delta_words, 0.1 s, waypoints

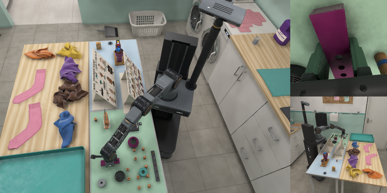R -135 1331 371, -1 100 -1, -17 0 99, 34. Base. Camera 1347, 6 83 56, 100 -7 0

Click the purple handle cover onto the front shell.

R up 7 close 9 B500500500
